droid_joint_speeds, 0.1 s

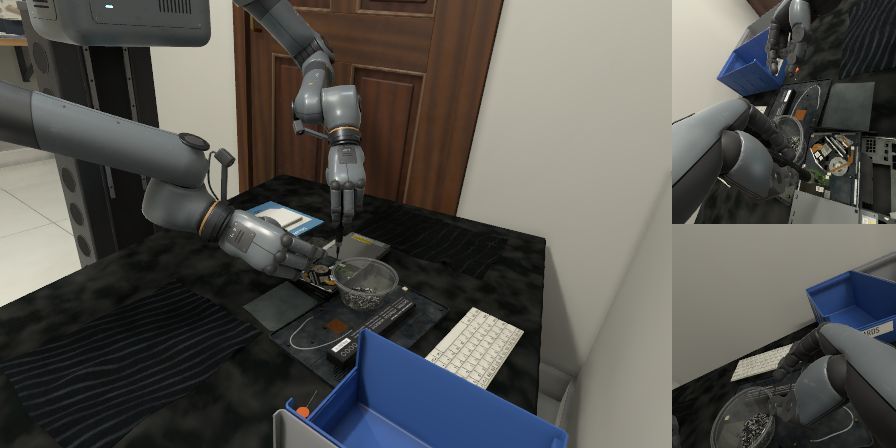R joints 36 50 -73 102 151 32 -16, 542 -29 638, 30 81 -50, 94 -35 1, 8, tips 16 29 123, 25 64 125, 6 44 75, -13 40 67. L joints 15 52 -51 115 33 -45 12, 486 127 629, 4 4 -100, -69 73 0, 8, tips 16 -34 123, 24 -57 124, 6 -59 124, -14 -43 56. Torso joints 526. Base. Camera 882 -468 960, -50 74 -44, 81 59 7

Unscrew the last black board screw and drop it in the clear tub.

[0.00, 0.00, 0.00, 0.00, 0.00, 0.00, 0.00, 0.92, 0.000, 0.000, 0.000, 0.000, 0.000, 0.000, 0.000, 0.000, 0.000, 0.000, 0.000, 0.000, 0.95, 0.31, -0.56, -0.27, 2.36, 0.19, -2.61, 1.00, 0.000, 0.000, 0.000, 0.000, 0.000, 0.000, 0.000, 0.000, 0.000, 0.000, 0.000, 0.000, 0.000, 0.000, 0.000, 0.00]
